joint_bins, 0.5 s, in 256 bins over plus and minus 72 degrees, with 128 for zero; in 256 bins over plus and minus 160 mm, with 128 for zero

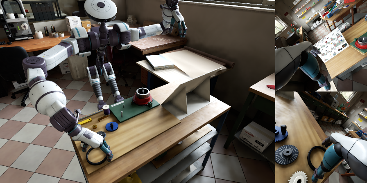R joints 120 46 -102 61 120 -48 -41, 936 -362 35, 1 0 -100, 71 70 1, 119, tips 21 -15 151, 30 132 153, 6 132 153. L joints 124 94 -49 123 96 -95 30, 477 483 423, 0 0 -100, -100 0 0, 119, tips 21 14 152, 30 -130 154, 6 -130 154. Torso joints 396. Base. Camera 1467 -424 746, -72 41 -56, 49 87 0

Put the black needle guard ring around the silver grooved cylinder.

127 128 129 128 128 129 127 255 128 128 128 128 128 128 128 128 128 128 128 128 128 128 128 128 255 128 128 128 128 128 128 128 128 128 128 128 128 128
